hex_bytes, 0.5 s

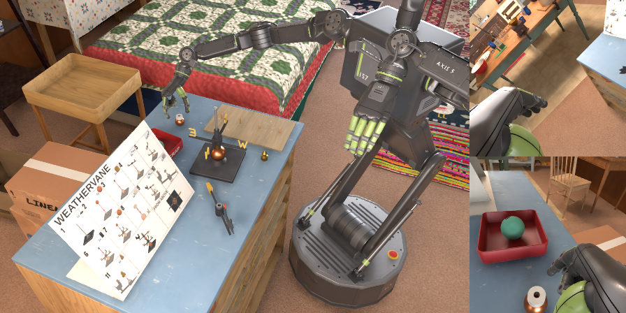R -232 1005 1305, 21 87 -44, -89 -1 -45, 43, tips 15 7 125, 15 86 126, 6 43 74, -10 40 66, -21 39 59. L 298 669 778, 0 100 0, 59 0 81, 96, tips 15 12 123, 21 -106 124, 4 -106 125, -13 -107 122, -28 -104 102. Base. Camera 1059, -1 69 72, 100 1 0

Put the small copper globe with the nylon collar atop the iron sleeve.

7C57FD8E18008008009B48008258008007CA800800800800800800800800800800800800800800800800000800800800800800800800800800800800800800800800800800800
